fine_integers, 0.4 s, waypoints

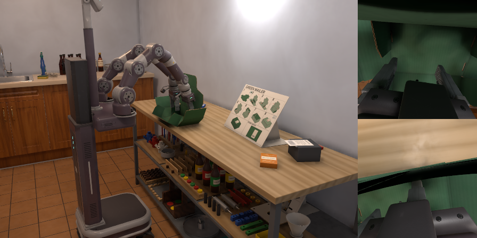R 537 -128 90, 33 -1 -94, -1 -100 0, 0. L 493 28 87, 5 1 -100, -13 -99 -1, 86. Base. Camera -478 -1796 602, 46 84 -28, 88 -48 -1
53729,-12786,9034,30913,-173,5264,0,49290,2766,8728,-31230,2091,-799,8565,0,0,0

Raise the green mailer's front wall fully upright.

54016,-12699,7993,30974,-162,5314,0,46920,5261,13361,-29109,9348,-2554,8565,3,0,3
